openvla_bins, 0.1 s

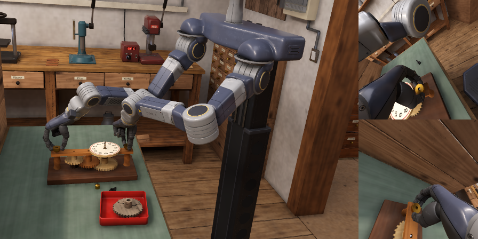R -444 99 1395, -9 92 38, -99 -11 3, 21, tips 14 29 125, 24 65 125, 6 65 125, -10 42 56, -22 42 51. L -195 96 1462, -8 92 37, 38 37 -85, 20, tips 15 -29 124, 24 -64 126, 6 -65 125, -10 -41 57, -21 -41 51. Base. Camera 777, 9 -92 -38

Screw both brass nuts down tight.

128 128 128 126 154 140 14 128 128 128 128 128 128 128 128 128 128 128 128 128 128 128 128 128 128 126 152 137 14 128 128 128 128 128 128 128 128 128 128 128 128 128 128 128 128 128 128
